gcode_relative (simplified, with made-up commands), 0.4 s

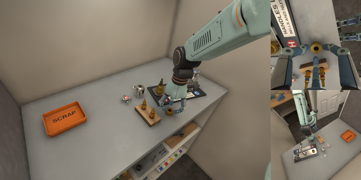R 350 -161 40, 0 0 -100, -60 80 0, 41, tips 0 -28 147, 25 14 146, -25 14 147. Base. Camera 122 237 490, 60 -48 -64, -59 -80 5

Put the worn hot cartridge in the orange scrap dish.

G91 G1 X42.9 Y-20.4 Z64.8 A0.0 B0.0 C0.0 S18.4
M100 (thumb) 0.0 7.7 -3.0
M100 (index) -7.9 -5.5 -3.9
M100 (middle) 9.1 -5.4 -3.1
